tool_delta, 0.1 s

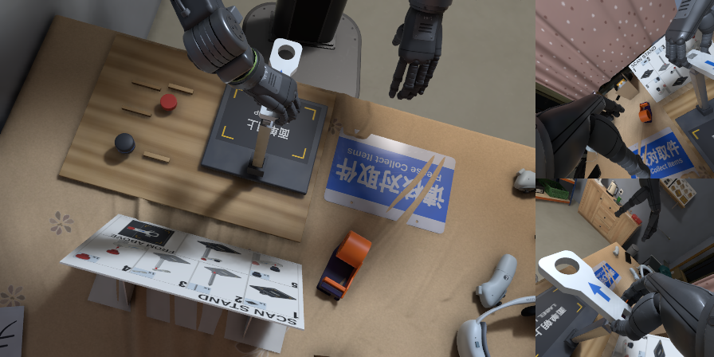R 84 820 396, 0 100 1, 98 0 -21, 28, tips 12 18 104, 17 59 106, 3 59 105, -10 59 102, -23 54 92. L 287 766 447, 0 100 0, 8 0 100, 81, tips 13 10 103, 18 -89 104, 3 -90 105, -11 -90 102, -24 -88 86. Base. Camera 1164, 9 95 30, 100 -9 0

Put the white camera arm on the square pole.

R500499502500501500485t503536485i500479493m500489497r501495499l500500500 L500500500 B500500500
